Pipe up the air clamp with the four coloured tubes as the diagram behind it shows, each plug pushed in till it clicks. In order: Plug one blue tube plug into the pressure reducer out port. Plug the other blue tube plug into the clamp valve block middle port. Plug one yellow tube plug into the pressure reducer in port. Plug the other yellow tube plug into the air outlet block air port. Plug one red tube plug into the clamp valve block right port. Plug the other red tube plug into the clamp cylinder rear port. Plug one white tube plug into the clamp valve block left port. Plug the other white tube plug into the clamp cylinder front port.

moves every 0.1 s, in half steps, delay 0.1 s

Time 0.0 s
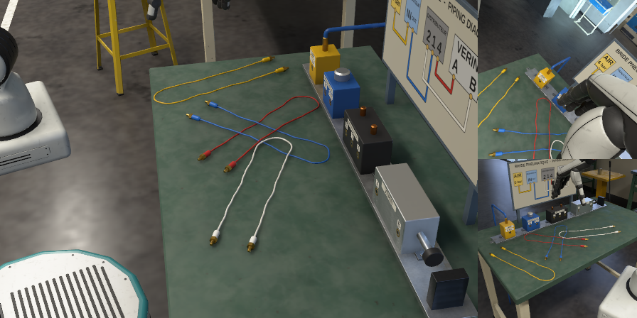C535 R466647609501600499591500542136t521485675i530648677m506649678r482650673l460647646e335576583

hold
Ri499500500m500498500
Ri497500500m500473498r500485502l500497502
Ri494500500m501437479r501441491l502469509
Ri493500499m502425446r502417458l509424494
Rm503448440r503433425l510416454
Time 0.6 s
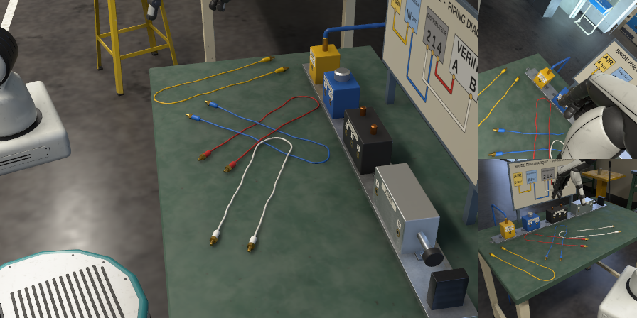C535 R466647609501600499591500542116t521484675i525648677m506597664r483604669l462623654e335576583

Rm502480460r502472437l506450436
R500500500l501488453
Rm500499492r501500493l500502480
Ri500501500m500500494r500500497l501501494
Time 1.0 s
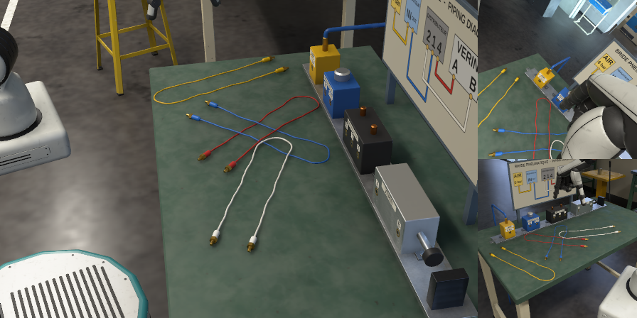C535 R466647609501600499591499542097t521484675i522643678m509562611r485557596l469554590e335576583

R500506500t500506501i500496500l501501496
R503518503501496501500t500511501i500490500
R507540510504492501500t500514501i500488500
R513564515506488503500t500513500i500489500
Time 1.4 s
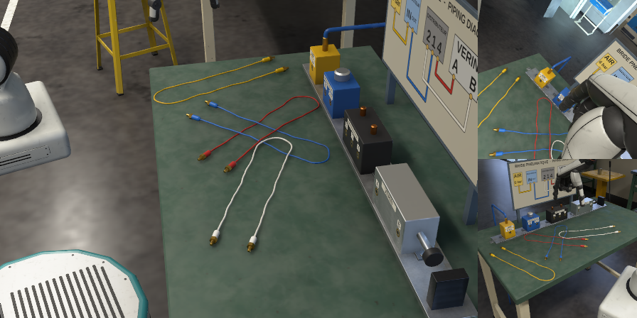C535 R467650610500600500590500544084t522493676i522635678m509562606r486557593l470556585e337576583

R517588523506484503500t500512500i500488500
R520602525509482503500t500512500i500488500
R521612527509482503500t500512500i500489500
R521612527509482503500t500511500i500488493
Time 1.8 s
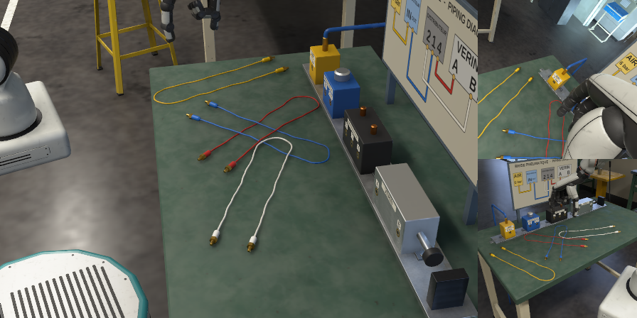C535 R470669615497600504584501555059t522510677i522619678m509562606r486557593l470556584e351574584

R521612530510480504500t500509498i500488487
R520612528510480504500t500509492i501489480
R521612527509482503500t501510484i502490486
R523612528509482503500t500506488i502490493
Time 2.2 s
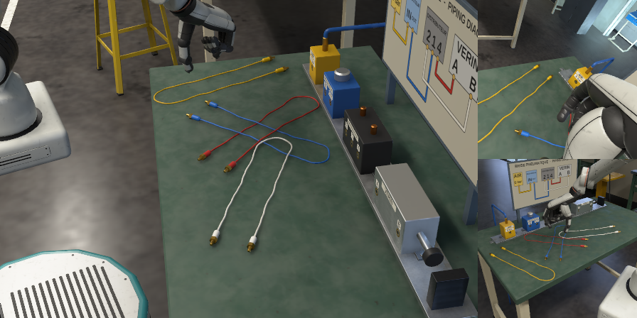C535 R475694622491599508574501567037t522524671i523602660m509562606r486557593l470556584e374577585

R521604527509482503500t500504491i501490499
R519590524507484501500t501508492i500495500
R513566518504490501500t502512494i501495500
R509544511504494501500i501495499
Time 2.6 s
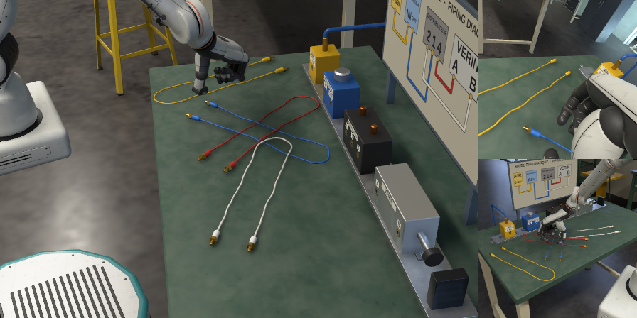C535 R479716627486598511565501576022t523534657i524592657m509562606r486557593l470556584e395585587

R503522506504496499500t501507499
Rt500502500i500498500
Rt500502499
Rt500502500
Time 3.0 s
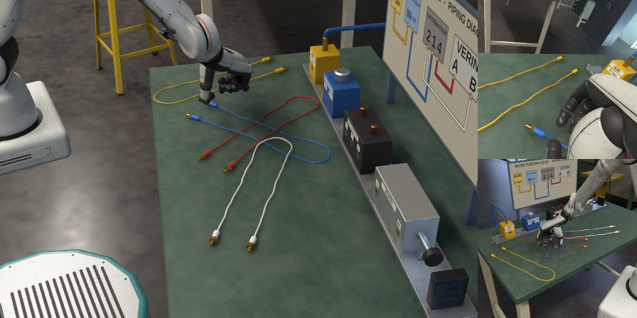C535 R480720629485598512563500578012t524542655i525588657m509562606r486557593l470556584e398587587

Rt500499500
Rt500502499i500496498m500500498r500500499l500500499
Rt500503500i500499500m500501500r500500501l501500500
Rt500503499i500498499m500500499r500501500
Rt500501500i500501500m500500501r500500501
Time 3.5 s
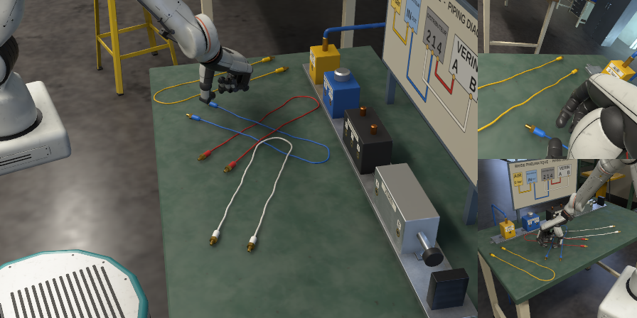C535 R480720629485598512563500578007t524545654i525587656m509562605r486557593l470556584e398587587

R497496500i500501500
hold
R499498499
R497502500
R494510509
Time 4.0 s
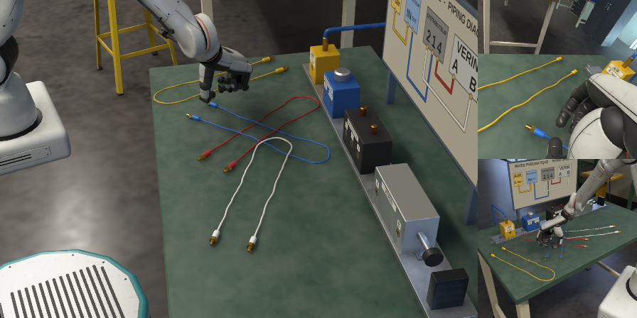C535 R480720629485598512563500578008t524545654i525588656m509562605r486557594l470556585e398587587

R489522517
R486540526497500500500
R485552530
R490548521
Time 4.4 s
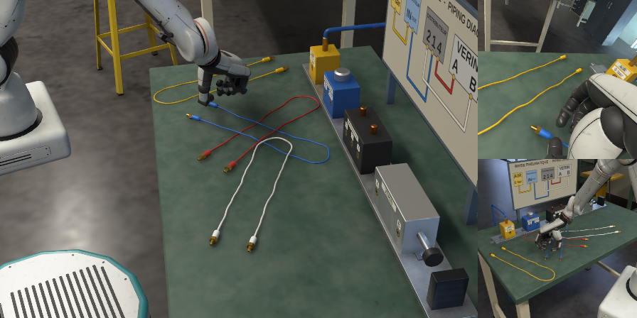C535 R478727633485598511563501578008t524545654i525588656m509562605r486557594l470556585e402589590

R494532506
R497514500
hold
Rt500500501
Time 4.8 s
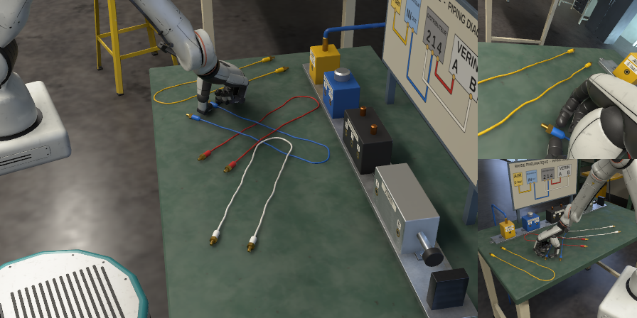C535 R477733635485598511563501578008t524545654i525587656m509562605r486557594l470556585e404591590

hold
Rt500503501i500498501
Rt500504501i500496501
Rt500504500i500495500
Rt500503500i500495500
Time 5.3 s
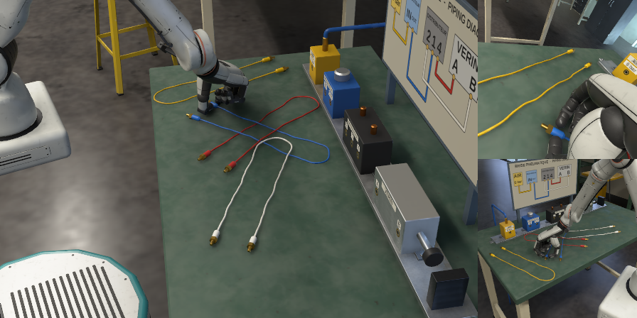C535 R477733635485598511563501578003t524549655i525585657m509562605r486557594l470556585e404591590

R499500499t500503500i501495500
Ri501495500
Rt500499500i500499500
Rt500501499i500498499m500500498r500501498l500500499
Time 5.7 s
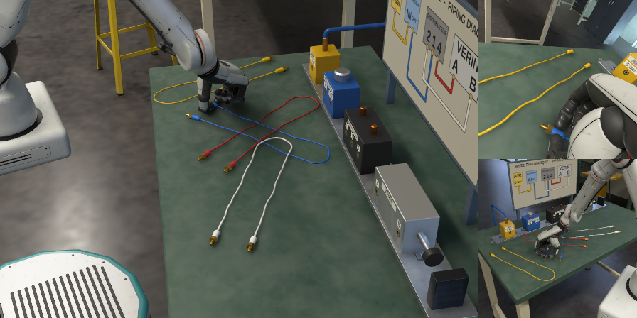C535 R477732635485598511563501578000t525551655i526580657m509561605r486557594l470556585e404591590

Rt500503498i500497497m500499495r500500496l500500496
Rt501505498i501496497r500500496l501500496
Rt501506498i501495498m500500495r500500496l501501496
Rm500500495r500500496l501501496
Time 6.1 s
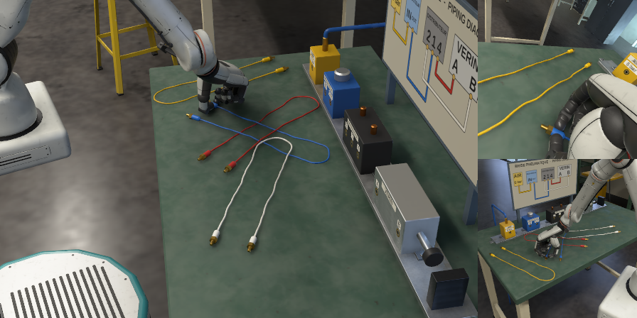C535 R477733635485598511563501578000t525551654i526580656m509561600r486557589l470556580e404591590

Rm500500496r500501496
Rm500500496r500501496l500501497
Rm500500496r500501496l500501497
R499496499t501506497i501494497m500500496r500501496l500501497
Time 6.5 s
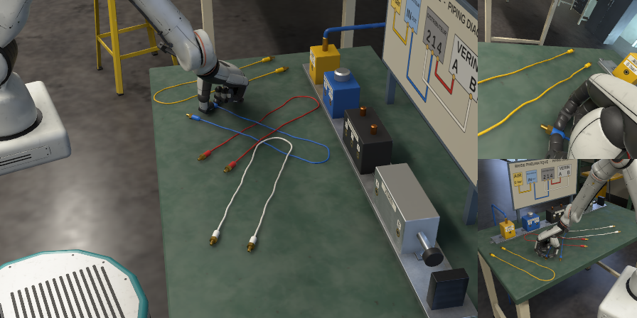C535 R477733635485598511563501578000t525552654i526580656m509561594r486558584l470558576e404591590

R499486499t501508496i501492496m500501497l500501497
R499470499500502500500t501509496m500502498r499502498
R506446497497510503500i502492496m500502498r499502498l500501498
R511428494493516507500m500502498
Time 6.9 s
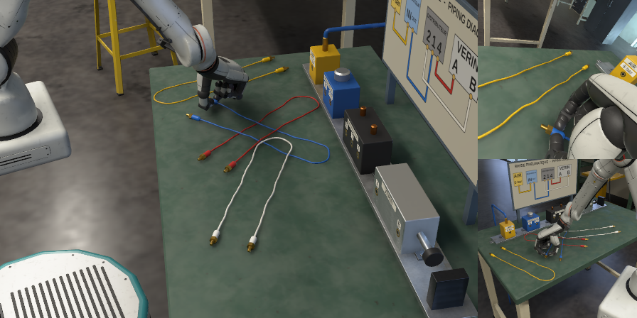C535 R477726635485598511565502576000t525552654i526579656m509563590r486559581l469559573e400588590

R520420491489524511500r500502499
R527420490489532514500r500502499
R532424487490536516500
R535430484490542516500
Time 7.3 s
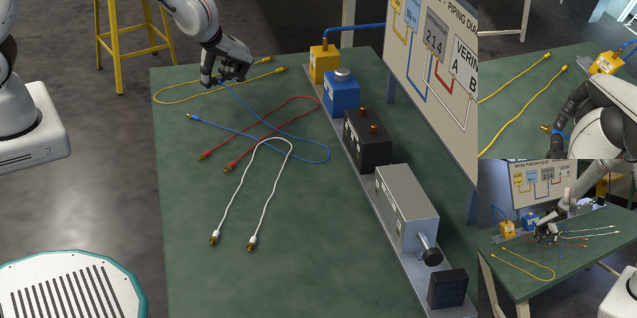C535 R482710632478597509580513559000t525552654i527579656m509564589r486561579l469559572e391583590

R542442480492550514500
R545456477494556511500
R548470474497560509500
R547482476497560506500
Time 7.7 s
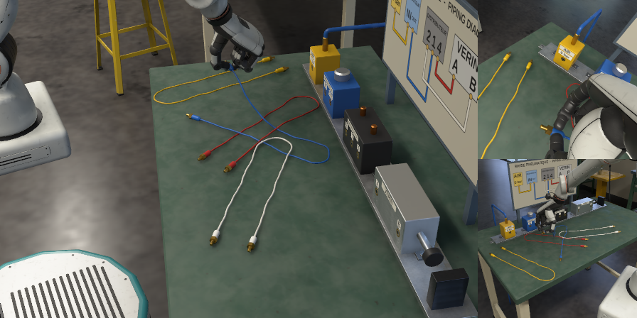C535 R492700628474595517595523522000t525552654i527579656m509564589r486561579l469559572e389582590

R545494474497560503500
R544502476497558500500
R541508476499558499500
R539512477499556496500
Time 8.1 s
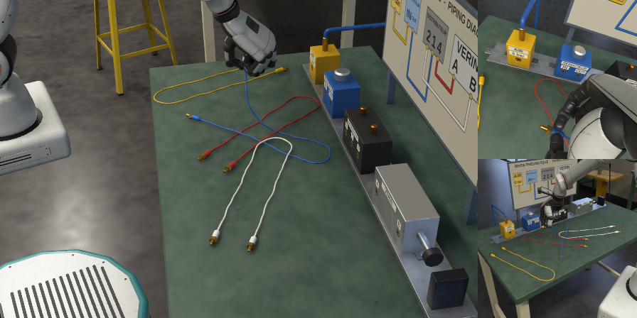C535 R502700624481594527595525479000t525552654i527579656m509564589r486561579l469559572e391583591

R538514479497556494500
R537514480496552493500
R537516480496552493500
R535520481493554493500
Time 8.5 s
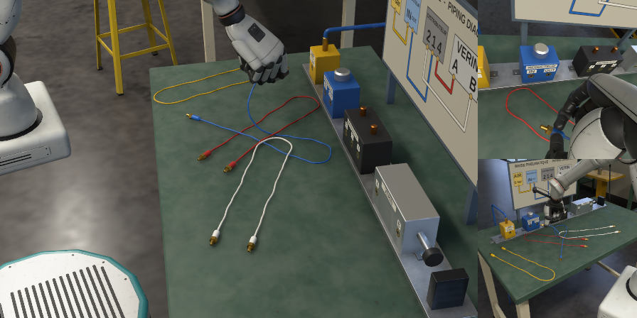C535 R511703620497595532580521444000t525552654i527579656m509564589r486561579l469559572e395586594

R537526483491556492500
R540530483487560490500
R542534483484562490500
R544538484483562489500
